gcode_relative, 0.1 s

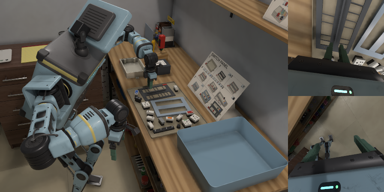R 401 -335 193, 0 0 -100, 0 -100 0, 110. L 412 352 73, 2 1 -100, 55 -84 0, 20. Base. Camera 642 -1061 1027, -15 79 -59, 98 21 4

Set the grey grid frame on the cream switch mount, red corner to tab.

T2 G91 G1 X0.1 Y0.1 Z-11.1 A-0.1 B0.7 C0.0 S19.9
